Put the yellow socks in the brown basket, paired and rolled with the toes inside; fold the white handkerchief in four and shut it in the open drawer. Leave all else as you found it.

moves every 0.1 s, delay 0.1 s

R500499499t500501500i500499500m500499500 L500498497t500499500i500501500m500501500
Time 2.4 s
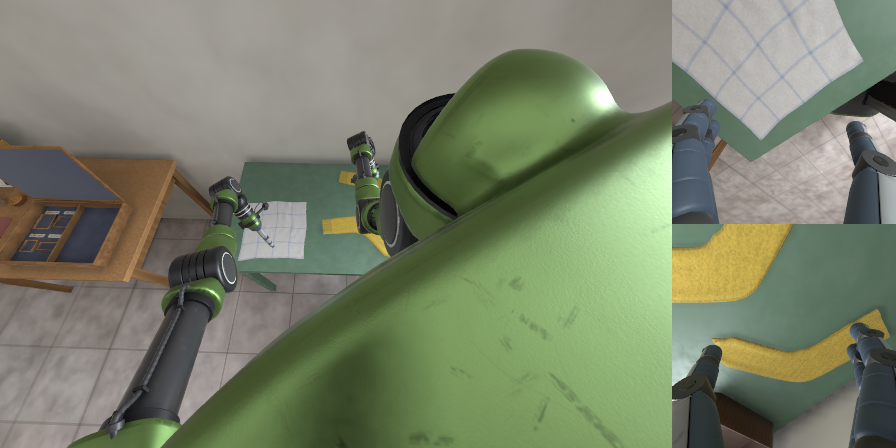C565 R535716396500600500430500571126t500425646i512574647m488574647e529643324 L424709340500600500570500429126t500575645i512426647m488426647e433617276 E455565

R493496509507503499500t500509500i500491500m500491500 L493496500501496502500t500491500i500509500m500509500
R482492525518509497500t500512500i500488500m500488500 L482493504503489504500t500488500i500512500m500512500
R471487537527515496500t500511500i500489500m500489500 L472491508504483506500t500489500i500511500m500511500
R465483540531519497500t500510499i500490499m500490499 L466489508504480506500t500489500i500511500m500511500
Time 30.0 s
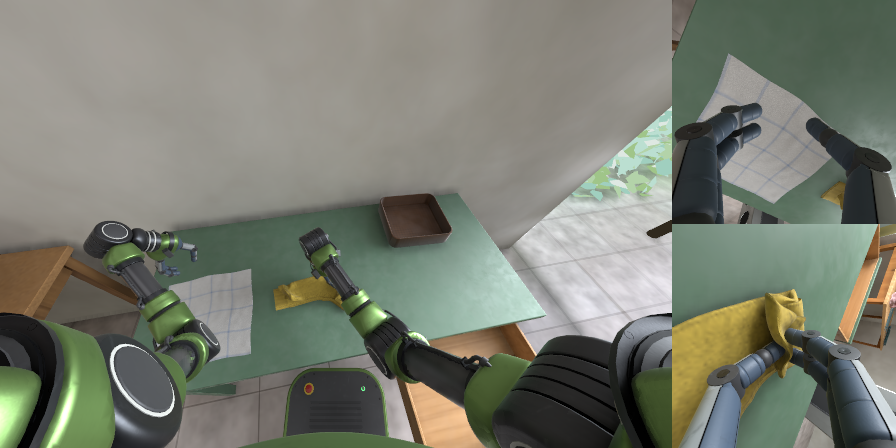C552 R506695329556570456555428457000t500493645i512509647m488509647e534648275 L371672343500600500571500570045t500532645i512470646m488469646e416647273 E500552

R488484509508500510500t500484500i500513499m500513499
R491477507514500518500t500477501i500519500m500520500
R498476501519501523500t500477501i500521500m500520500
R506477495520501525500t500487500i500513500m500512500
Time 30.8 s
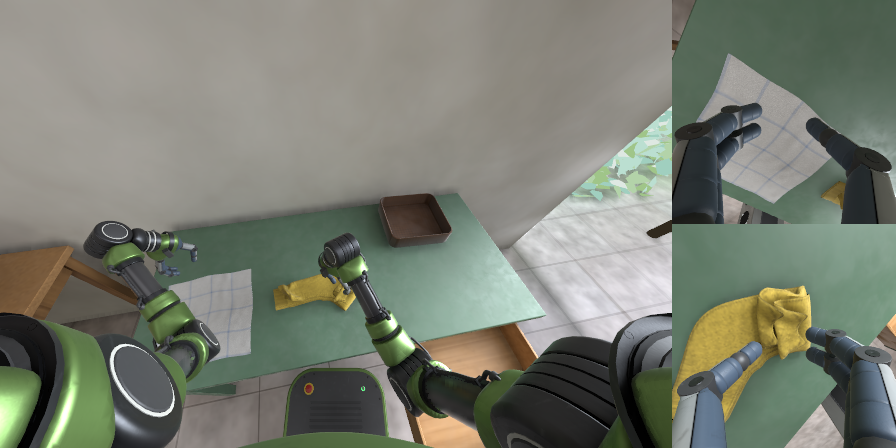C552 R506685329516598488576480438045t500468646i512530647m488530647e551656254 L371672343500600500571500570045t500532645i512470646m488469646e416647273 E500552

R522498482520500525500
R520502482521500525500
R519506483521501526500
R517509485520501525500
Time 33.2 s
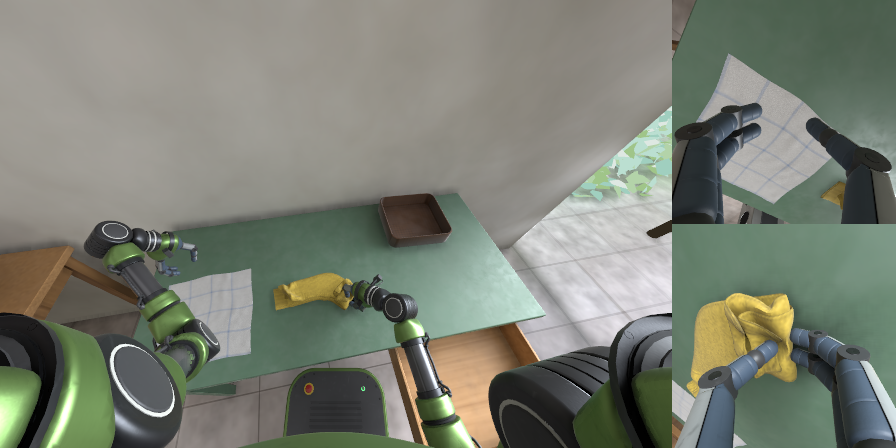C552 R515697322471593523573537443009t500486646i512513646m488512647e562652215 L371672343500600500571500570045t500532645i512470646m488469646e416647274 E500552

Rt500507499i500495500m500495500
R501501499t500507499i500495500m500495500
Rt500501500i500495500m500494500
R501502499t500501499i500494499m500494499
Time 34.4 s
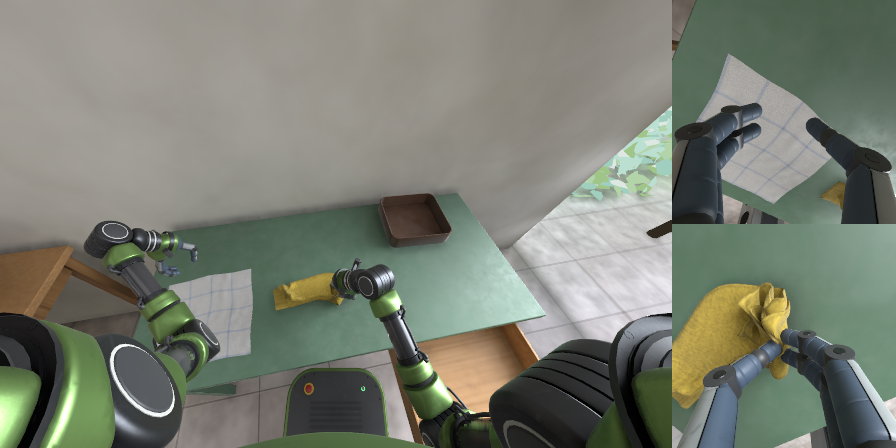C552 R506687325504599512594501466000t500489646i512505647m488503647e558657239 L371672343500600500571500570045t500532645i512470646m488469646e416647274 E500552

R466487511495483476500
R465493512495483477500
R466499511495483477500
R468504510495482477500
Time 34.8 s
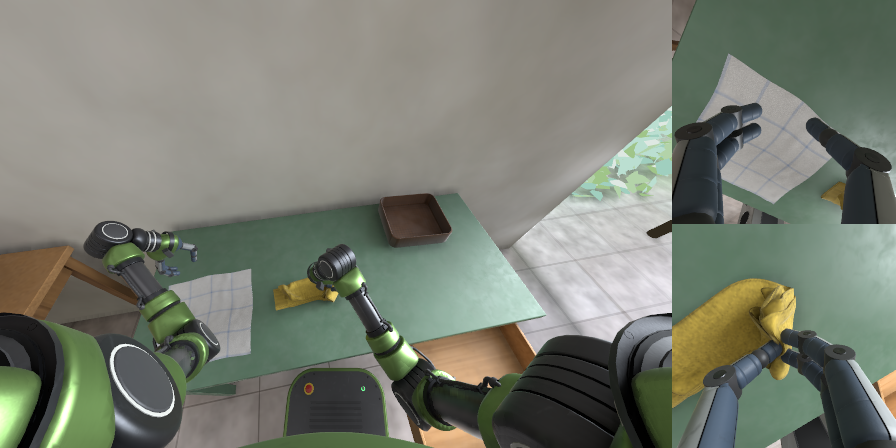C552 R495684329529595510595472486000t500489646i512505647m488503647e545655257 L371672343500600500571500570045t500532645i512470646m488469646e416647273 E500552

R471510508495482476500
R475515507495482476500
R479519505495483477500
R484522504495483477500
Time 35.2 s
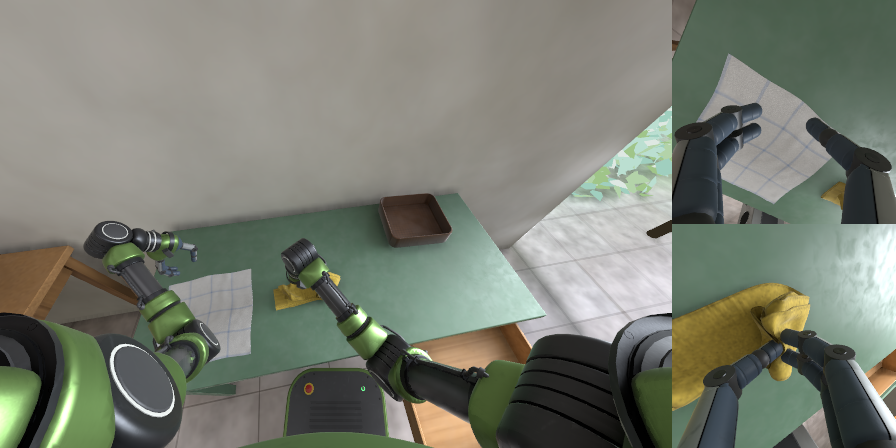C552 R486688332553584513584446507000t500490646i512505647m488503647e532650267 L371672343500600500571500570045t500532645i512470646m488469646e416647273 E500552

R490520502496486481500
R495512500498491488500
R499505499
hold
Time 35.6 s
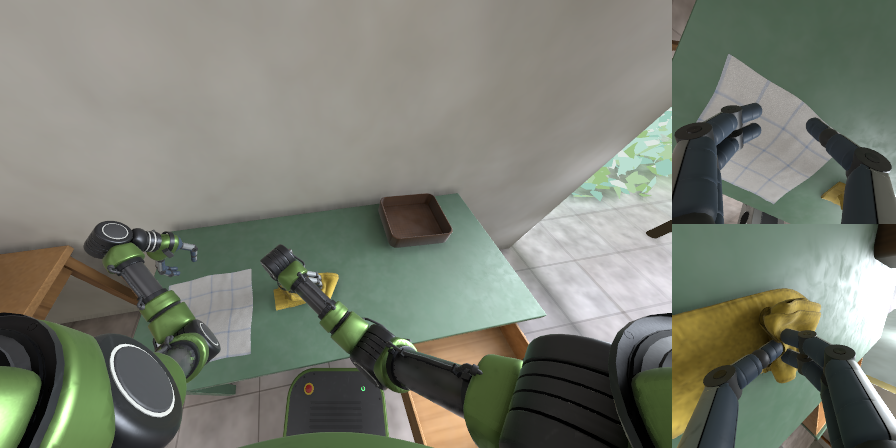C552 R484693333565574517571433519000t500490645i512505647m488503647e526647270 L371672343500600500571500570045t500532645i512470646m488469646e416647273 E500552

hold
hold
hold
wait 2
R495497497500500501500t500511495i500491496m500491496
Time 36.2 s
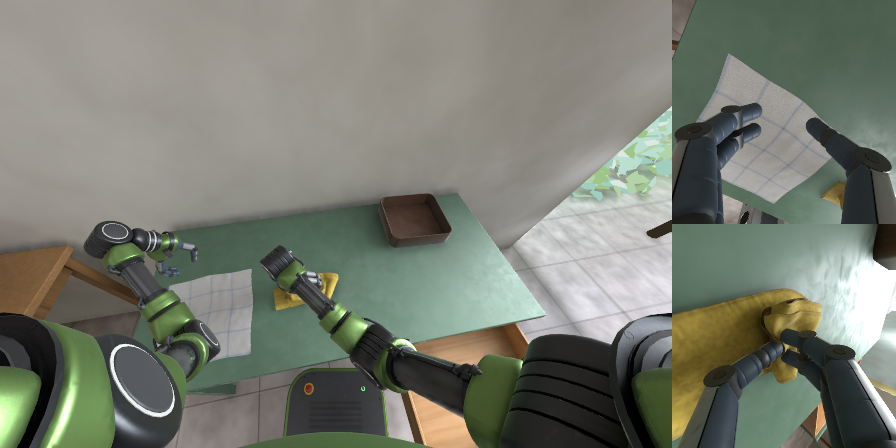C552 R484693333565574517572433519000t500490645i512505647m488503647e525647270 L371672343500600500571500570045t500532645i512470646m488469646e416647273 E500552

R489493496500501503500t500502498i500500498m500501499
R486485495501506511500t500487500i500516500m500518500
R488479496503511519500t500478500i500521499m500525500
R495476497504516524500t500478501i500521500m500522500
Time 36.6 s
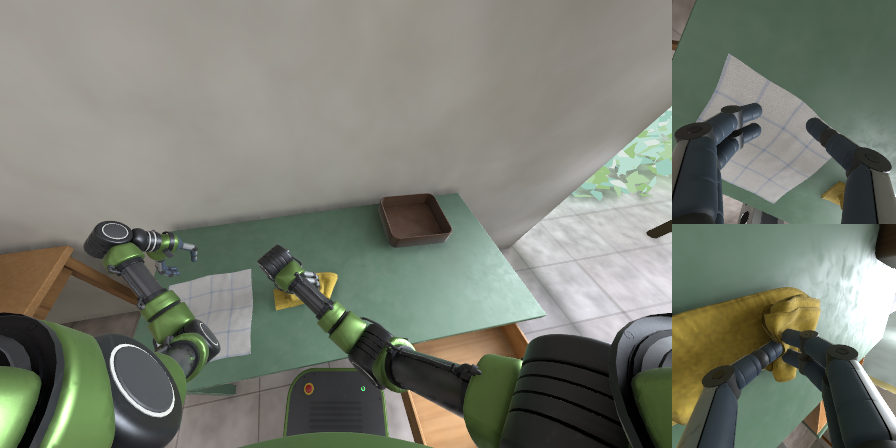C552 R480691332560578516577438516009t500485645i512512647m488511647e526648270 L371672343500600500571500570045t500532645i512470646m488469646e416647273 E500552

R504478498504517526500i500516500m500517500
R513483500504517527500
R520488501503517527500
R525491502503517527500
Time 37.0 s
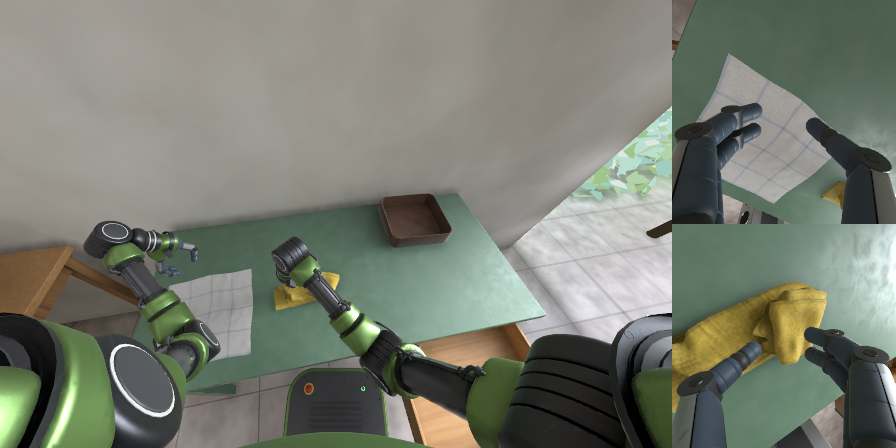C552 R481684332536593510593464497047t500467646i512530647m488531647e536652265 L371672343500600500571500570045t500532645i512470646m488469646e416647273 E500552

R528493503504517527500
R529496502504517527500
R529499501504517527500
R528503501504517527500
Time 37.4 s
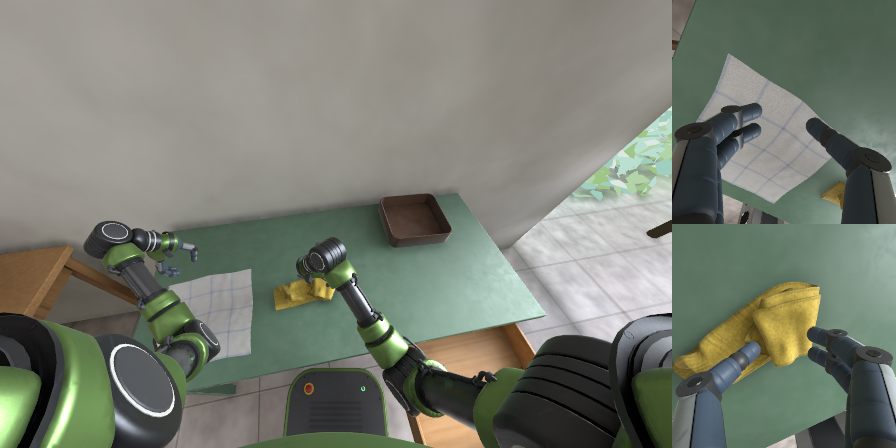C552 R489682333507599510597495477048t500467646i512531647m488532647e549656255 L371672343500600500571500570045t500532645i512470646m488469646e416647273 E500552

R528507500504517527500
R527510499504518527500
R525512499504517526500
R517509499503512518500
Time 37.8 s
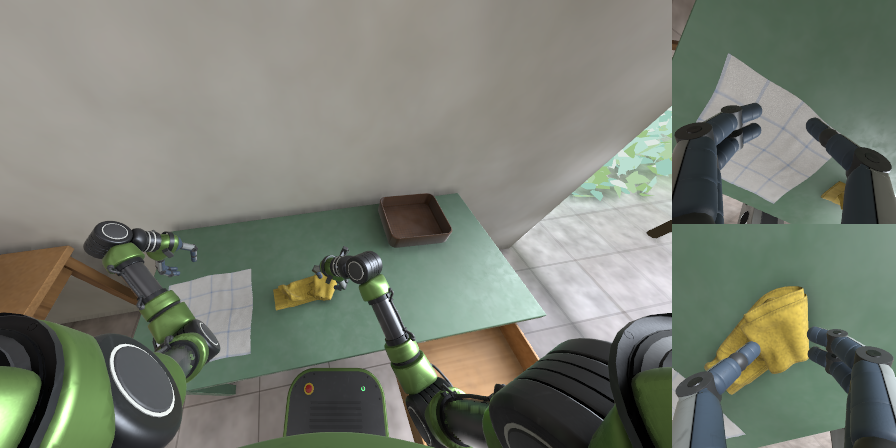C552 R497685333478596515587527459048t500467646i512532647m488532647e558657239 L371672343500600500571500570045t500532645i512470646m488469646e416647273 E500552

R510505499
hold
hold
R500500499500500500500
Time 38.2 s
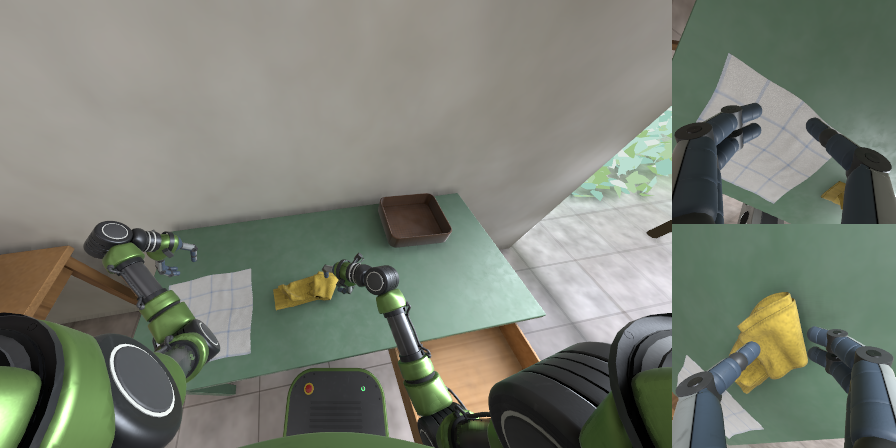C552 R500686334468593519580537453048t500467646i512532647m488532647e559656234 L371672343500600500571500570045t500532645i512470646m488469646e416647274 E500552

hold
R500505499500496500500t500506500i500495500m500495500
R499513499500489500500
R498520500500485500500i500495500m500495500
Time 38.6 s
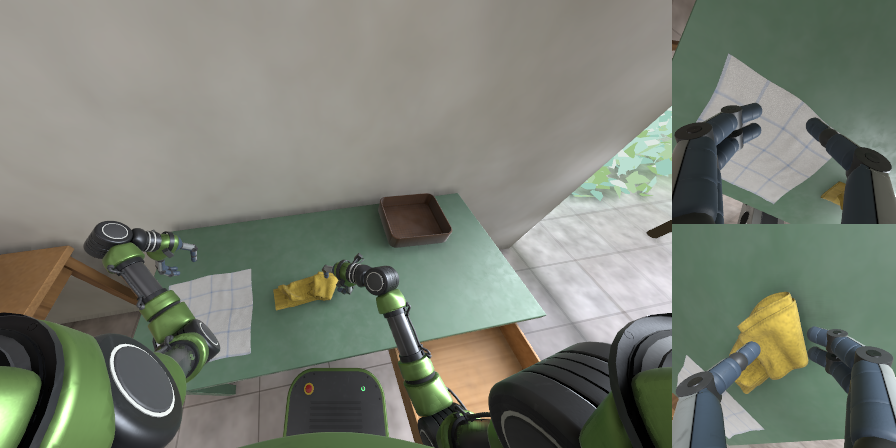C552 R500687333468593518581537454044t500469646i512530647m488530647e559656235 L371672343500600500571500570045t500532645i512470646m488469646e416647274 E500552

R498522500500485500500t500506500i500495500m500495500
R498521499500489501500t500506500i500495500m500495500
R500516499t500506500i500495500m500495500
R501511499t500506500i500495500m500495500
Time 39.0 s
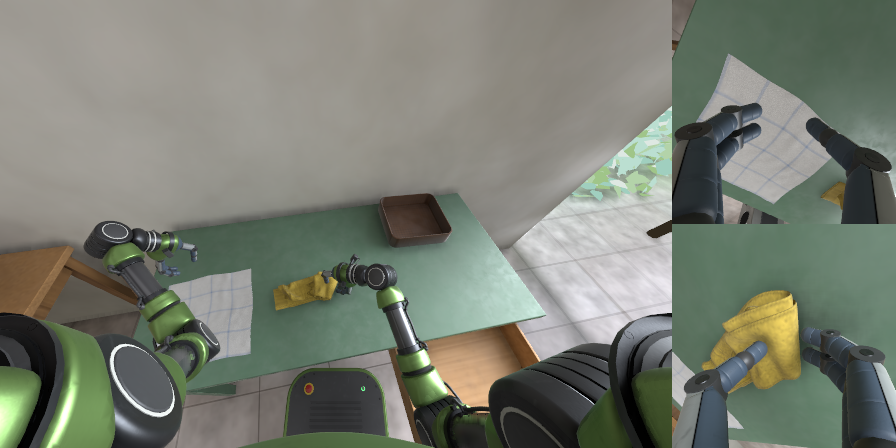C552 R499695333465593513587538468031t500476646i512524647m488524647e558657238 L371672343500600500571500570045t500532645i512470646m488469646e416647273 E500552

R501506499t500506500i500495500m500495500
Rt500506500i500495500m500495500
Rt500506500i500495500m500495500
R501502499t500506499i500495500m500495500
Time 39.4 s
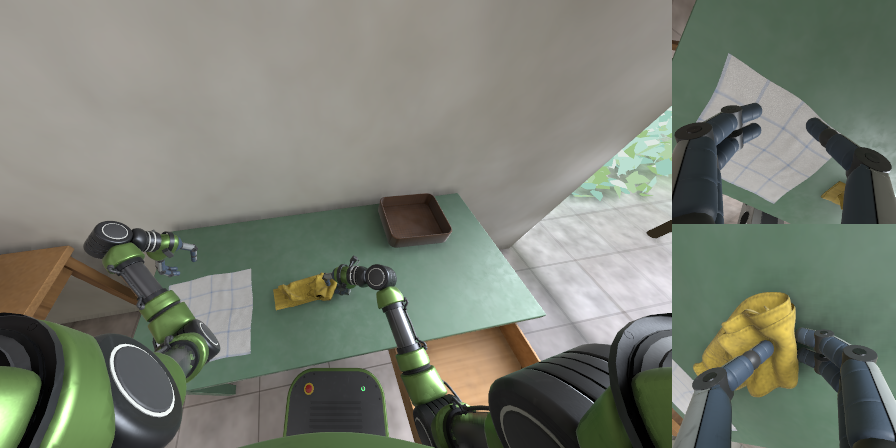C552 R499697334464593513587538468019t500482646i512518647m488519647e558657238 L371672343500600500571500570045t500532645i512470646m488469646e416647274 E500552

Rt500507499i500495500m500495500
Rt500507499i500495500m500495500
Rt500501500i500494500m500495500
R501502499t500501499i500494499m500494499
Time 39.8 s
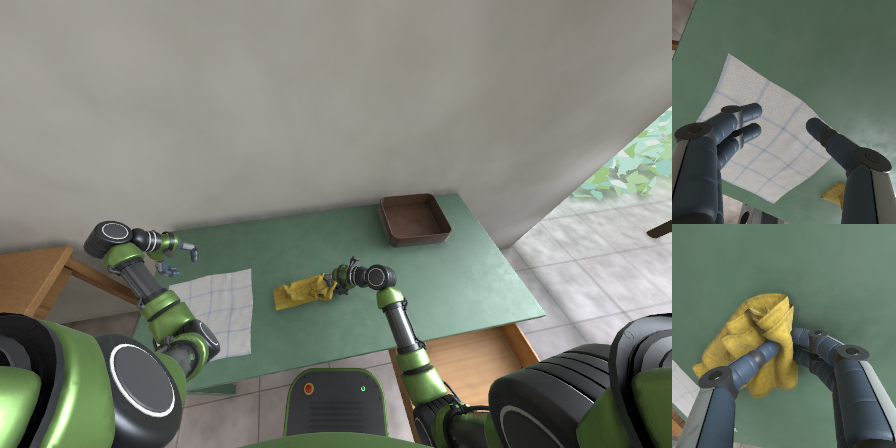C552 R499697334464592513587538468012t500485647i512514647m488514647e558657238 L371672343500600500571500570045t500532645i512470646m488469646e416647274 E500552

Ri500493499m500494499
Ri500493499m500494499
Rt500502499m500494499
R498496498500497494500i500493499
R493485498500493486500t500502499i500493499m500494500
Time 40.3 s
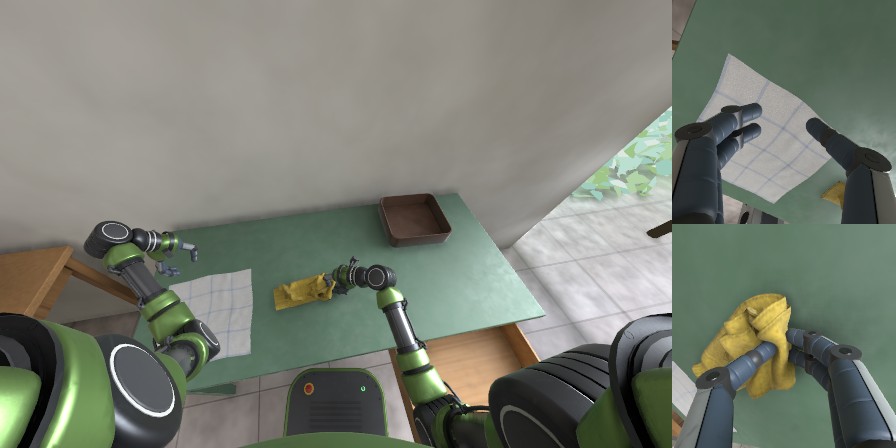C552 R499697334464593513587538468010t500482646i512509647m488509647e558657238 L371672343500600500571500570045t500532645i512470646m488469646e416647274 E500552

R484475497499489478500i500493499
R476470496499487474500i500493499m500494499
R468470494499487473500t500502499i500496499m500495499
R462474493499487473500t500507498i500495498m500495498
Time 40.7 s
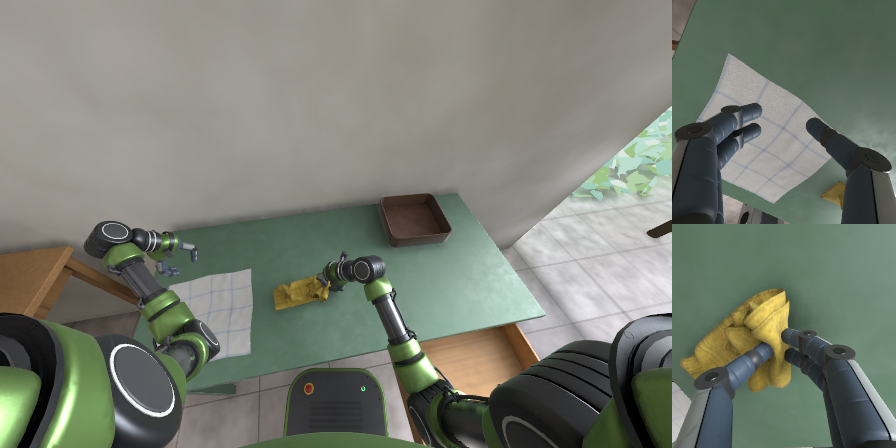C552 R493690332487599509597515480007t500482646i512505648m488506648e553657250 L371672343500600500571500570045t500532645i512470646m488469646e416647274 E500552

R458479491499487473500t500511496i500492496m500492496
R455484490499487473500t500514495i500490495m500490495
R453491490499487473500
R453497490499487473500i500490495
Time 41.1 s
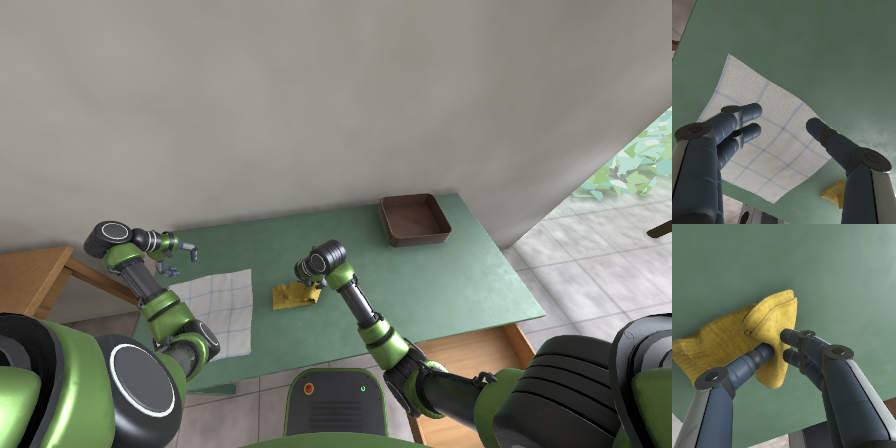C552 R480684330517598508598483495004t500483645i512505648m488505647e538653263 L371672343500600500571500570045t500532645i512470646m488469646e416647273 E500552

R455505490499486473500
R460511491499486473500
R467518492500486473500
R476523494500486473500
